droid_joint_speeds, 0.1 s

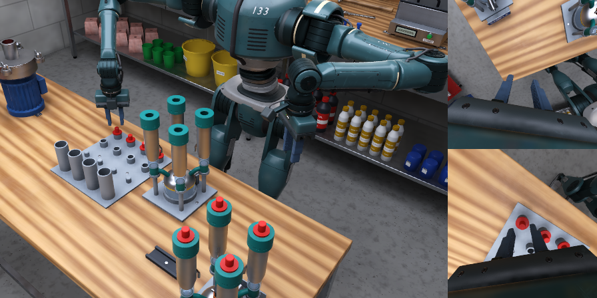R joints 84 79 -125 114 -111 54 -1, 314 -382 72, 0 0 -100, -69 72 0, 32. L joints 109 77 -104 124 -84 91 -171, 357 322 306, 0 0 -100, -62 -79 0, 38. Torso joints 473. Base. Camera 1140 658 949, -65 -45 -61, -59 81 4

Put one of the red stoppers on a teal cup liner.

[-0.09, -0.07, -0.02, -0.08, -0.04, -0.11, 0.04, 0.71, 0.00, 0.00, 0.00, 0.00, 0.00, 0.00, 0.00, 0.66, -0.001, 0.000, 0.000, 0.00]
